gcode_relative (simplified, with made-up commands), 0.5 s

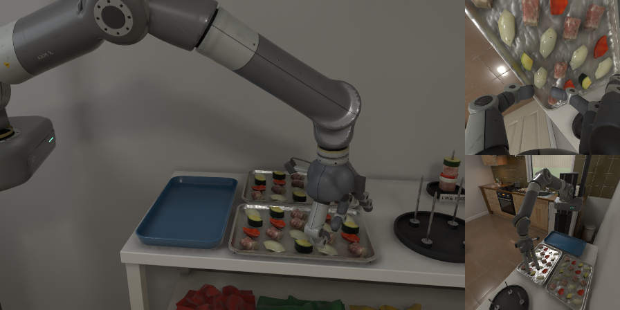R 763 -156 48, 8 7 -99, 74 66 11, 26, tips 0 -26 158, 30 123 159, 0 24 160, -30 124 158. Base. Camera 455 -827 491, 14 93 -35, 99 -15 -1

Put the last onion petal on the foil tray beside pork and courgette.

G91 G1 X-0.4 Y0.2 Z35.9 A-3.7 B4.3 C-0.1 S26.2
M100 (index) 0.0 1.5 -2.1
